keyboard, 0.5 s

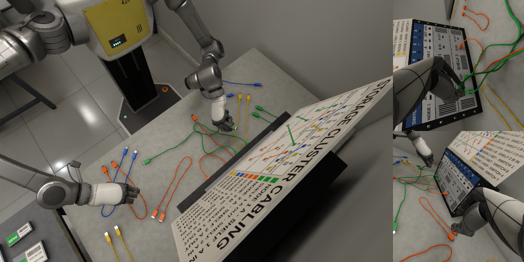R -237 748 75, 25 97 4, 97 -25 -5, 14, tips 15 29 134, 17 72 136, 7 47 80, -11 44 71. L 140 804 351, 67 71 -21, 31 -1 95, 3, tips 17 -38 133, 18 -65 135, 7 -49 68, -12 -46 60. Base. Camera 941, -1 93 38, 100 1 0

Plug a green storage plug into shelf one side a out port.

L> d4 r18 s60 e27 x3
